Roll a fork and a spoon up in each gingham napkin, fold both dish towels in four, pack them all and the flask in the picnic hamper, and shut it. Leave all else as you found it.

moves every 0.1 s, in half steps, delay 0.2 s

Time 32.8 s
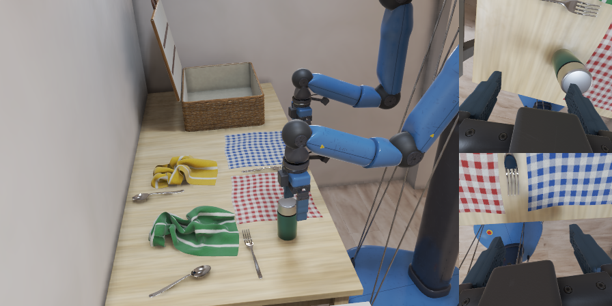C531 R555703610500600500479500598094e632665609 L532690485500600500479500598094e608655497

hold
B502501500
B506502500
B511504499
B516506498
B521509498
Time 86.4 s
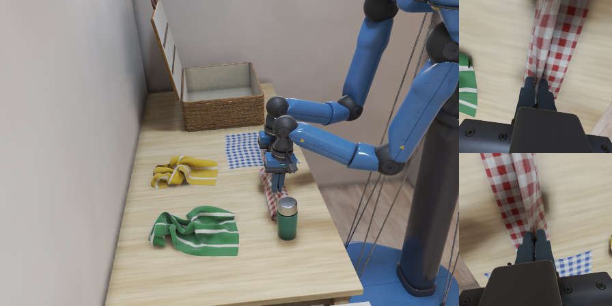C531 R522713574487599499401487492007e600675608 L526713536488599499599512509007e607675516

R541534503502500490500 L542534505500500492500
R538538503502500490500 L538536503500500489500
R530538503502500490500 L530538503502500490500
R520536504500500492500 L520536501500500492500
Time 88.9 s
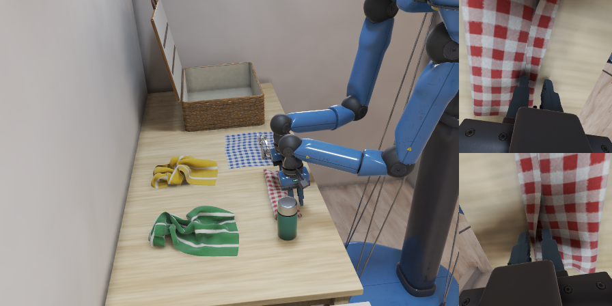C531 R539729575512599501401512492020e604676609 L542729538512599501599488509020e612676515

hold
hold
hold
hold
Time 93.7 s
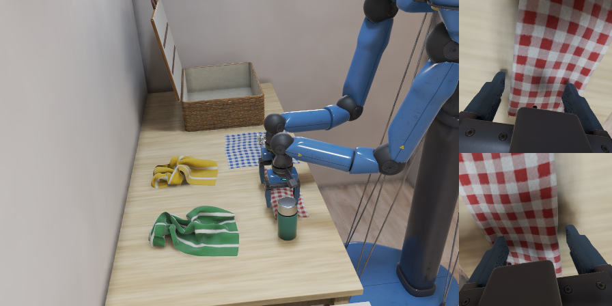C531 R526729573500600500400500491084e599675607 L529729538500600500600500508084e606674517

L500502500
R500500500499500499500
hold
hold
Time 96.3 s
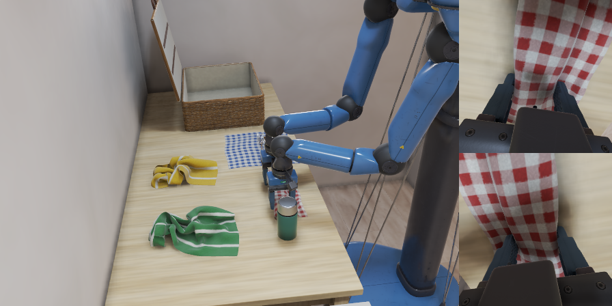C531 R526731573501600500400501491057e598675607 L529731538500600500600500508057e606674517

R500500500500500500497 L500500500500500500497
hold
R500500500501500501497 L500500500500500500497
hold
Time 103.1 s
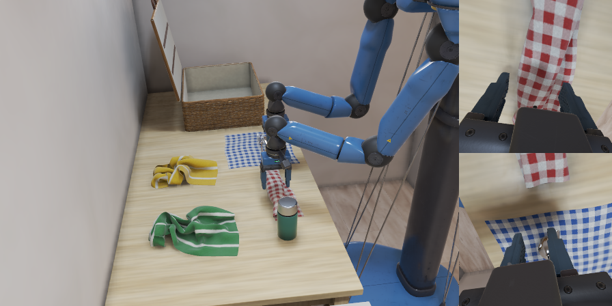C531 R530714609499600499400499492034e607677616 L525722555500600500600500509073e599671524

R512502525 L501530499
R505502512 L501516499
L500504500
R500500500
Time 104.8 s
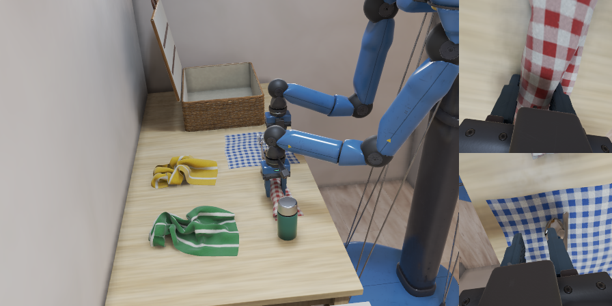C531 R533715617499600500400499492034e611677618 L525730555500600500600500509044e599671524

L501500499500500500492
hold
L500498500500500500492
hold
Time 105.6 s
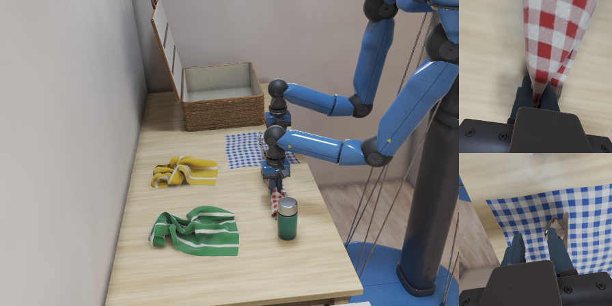C531 R533715617499600500400499492034e611677618 L525730555500600500600500509014e599671524

hold
hold
L500502500500500500495
hold
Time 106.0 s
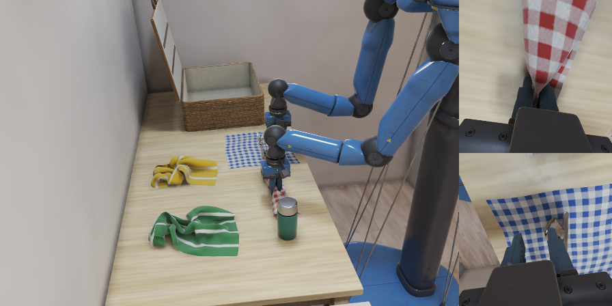C531 R533715617499600500400499492034e611677618 L525730555500600500600500509012e599671524

hold
hold
hold
L501500499500500500496
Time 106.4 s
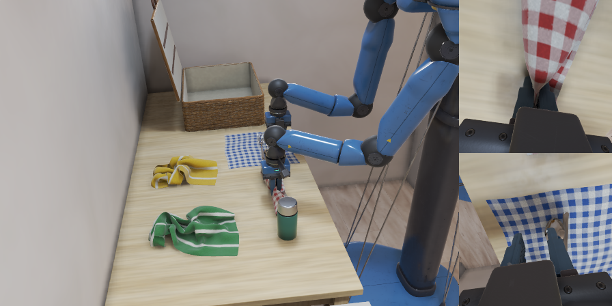C531 R533715617499600500400499492034e611677618 L525730555500600500600500509010e599671524

hold
hold
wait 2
L500488500500502503500
L499474501498502507500
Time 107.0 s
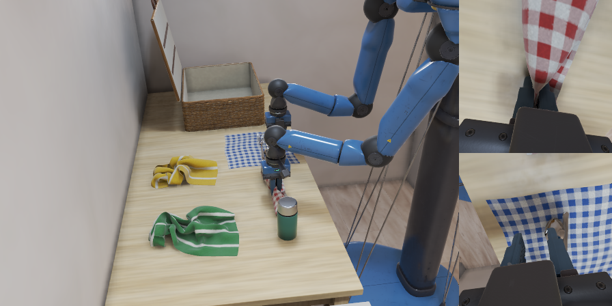C531 R533715617499600500400499492034e611677618 L525730555500600500600500509010e599671524

L499464501498500510500
L497460500498500513500
L499462499498500515497
L499468499498500515500
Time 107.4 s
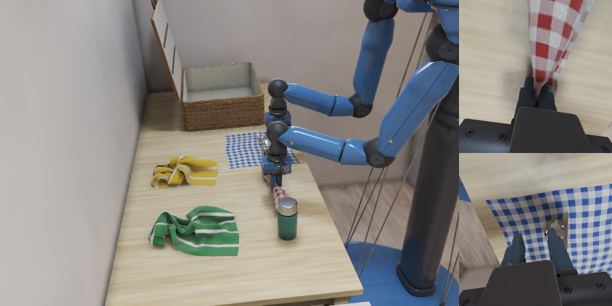C531 R533715617500600500400500492034e611677618 L525726555495600499600505508007e601672523

L497472500499500517500
L497478500499500517500
L499484501498500513500
L499490501498500510500
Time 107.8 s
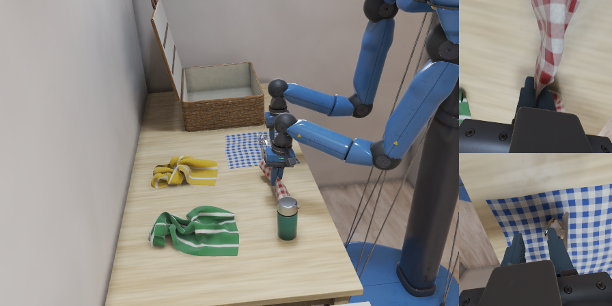C531 R533715617499600500400499492034e611677618 L525718555483599498598517508007e606674522

hold
hold
hold
hold
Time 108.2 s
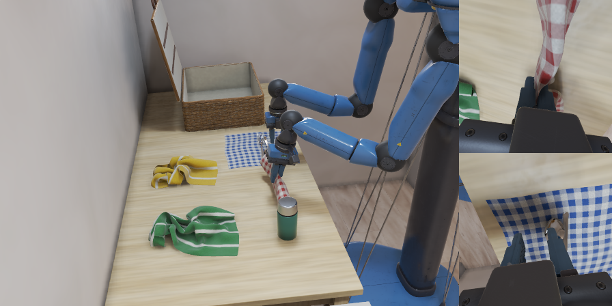C531 R533715617499600500400499492034e611677618 L524716555476597497597524508007e608674521

hold
hold
hold
hold
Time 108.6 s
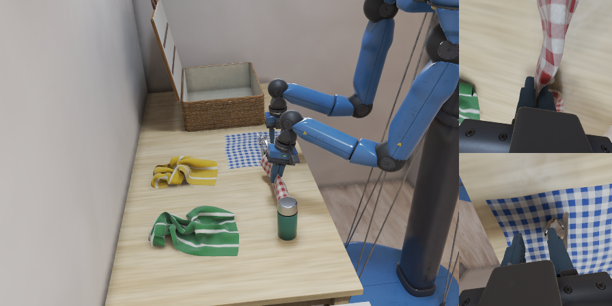C531 R533715617499600500400499492034e611677618 L524716555476597497597524508007e608674521

hold
hold
hold
hold
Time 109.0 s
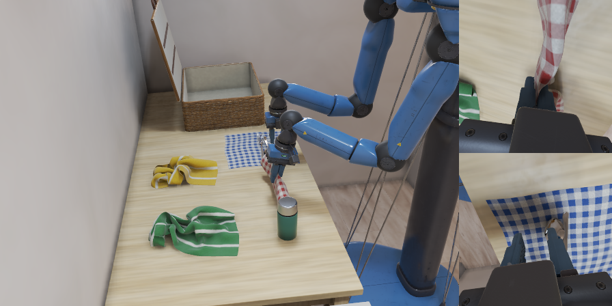C531 R533715617499600500400499492034e611677618 L524716555476597497597524508007e608674521

hold
hold
hold
hold
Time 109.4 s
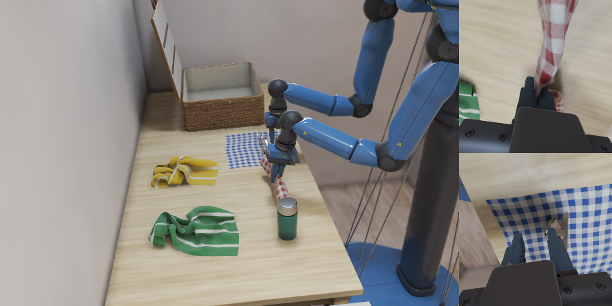C531 R533715617499600500400499492034e611677618 L524716555476597497597524508007e608674521

hold
hold
hold
hold
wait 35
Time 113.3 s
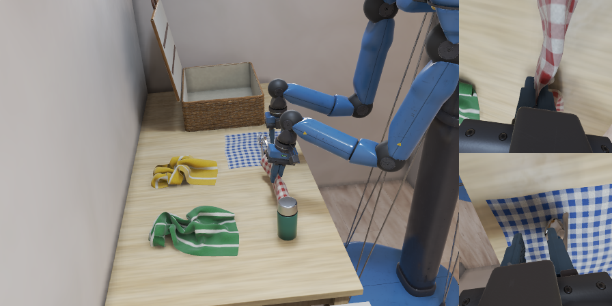C531 R533715617499600500400499492034e611677618 L524716555476597497597524508007e608674521

hold
hold
hold
hold
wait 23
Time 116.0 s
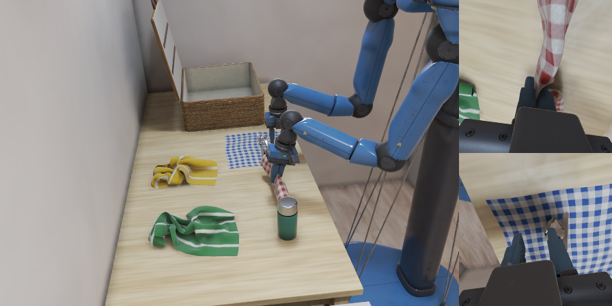C531 R533715617499600500400499492034e611677618 L524716555476597497597524508007e608674521

hold
hold
hold
hold
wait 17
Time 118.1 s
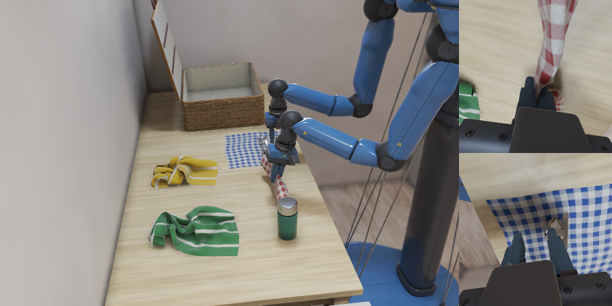C531 R533715617499600500400499492034e611677618 L524716555476597497597524508007e608674521

hold
L503498500497500500500
L503498500494500500500
L506500500492500500500
L511500500489500500500
L514498501487500498500
L514498501487500498500
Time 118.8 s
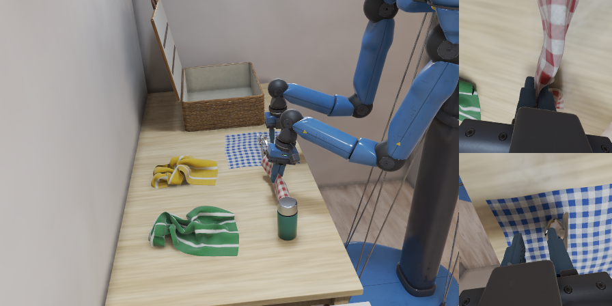C531 R533715617499600500400499492034e611677618 L525716555476597494597524507007e608674522

L515500502490500498500
L518502502493500498500
L525510501497500497500
L530516503502500496500
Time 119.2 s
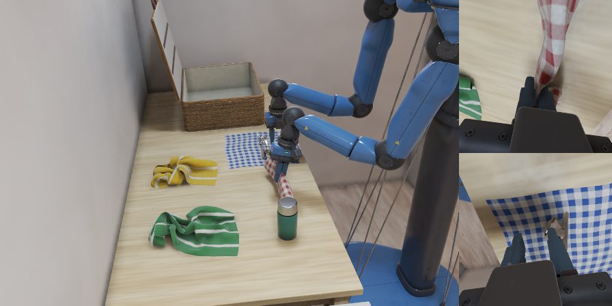C531 R533715617499600500400499492034e611677618 L528716556477596485597524505007e609674523

L530522503504500496500
L528522501504500496500
L525520501506498495500
L524518502507498493500
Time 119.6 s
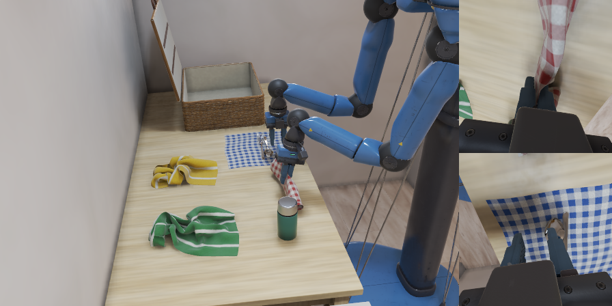C531 R533715617499600500400499492034e611677618 L534720556480597485598521505007e612675522

L521516502509500492500
L518516499509500489500
L517514501507500490500
L515512502507500490500
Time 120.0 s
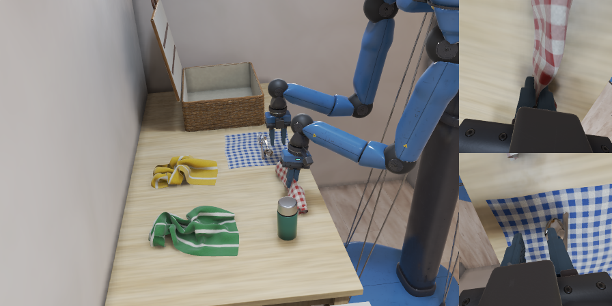C531 R533715617499600500400499492034e611677618 L539724556485598490598516507007e615676520

L511512500507498490500
L508512500507498490500
L507510502505500490500
L506508500505500490500
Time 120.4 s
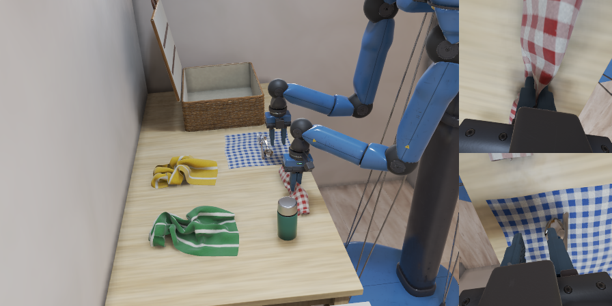C531 R533715617499600500400499492034e611677618 L543728556493600497599507508007e615676519

L503506500503500492500
L504506499502500493500
L504506499502500496500
hold
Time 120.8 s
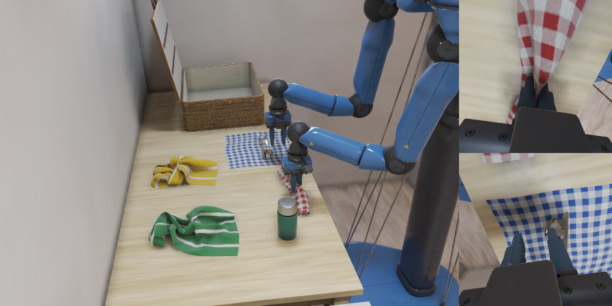C531 R533715617499600500400499492034e611677618 L543728557498600500600502508007e614676519

hold
hold
hold
hold
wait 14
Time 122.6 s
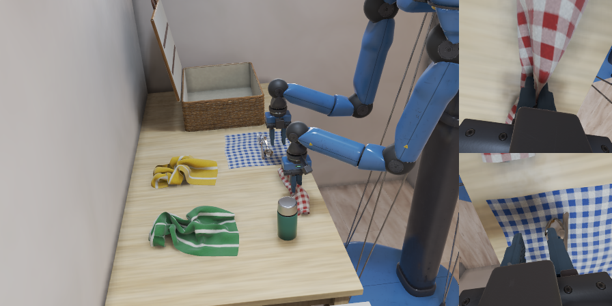C531 R533715617499600500400499492034e611677618 L543728557500600501600500509007e614676519

hold
hold
L504500499499500499527
L504492499
L501492501499500499500
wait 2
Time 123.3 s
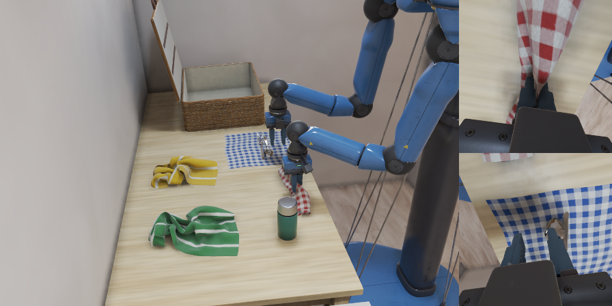C531 R533715617499600500400499492034e611677618 L544728557500600500600500509008e614676519

hold
hold
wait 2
L500486500
L500470500
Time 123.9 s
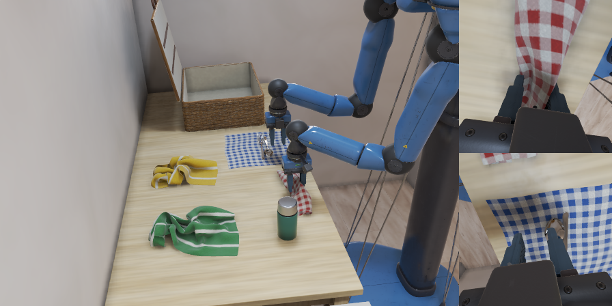C531 R533715617499600500400499492034e611677618 L544727557500600500600500509034e614676519

L499460499
L500456497
L502460487
L504466475
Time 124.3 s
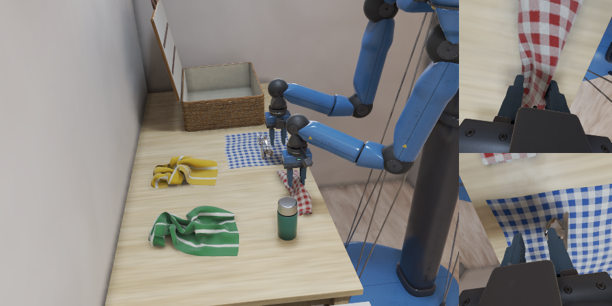C531 R533715617499600500400499492034e611677618 L544721557500600500600500509034e613676519

L507474458500500500500
L511478447
L510486452
L509494465
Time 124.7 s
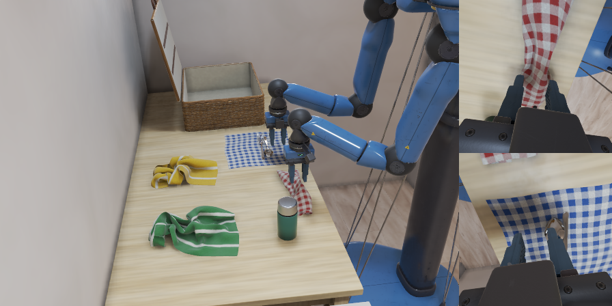C531 R533715617499600500400499492034e611677618 L545714550500600500600500509034e614676518

L505498482
hold
L500500500
hold
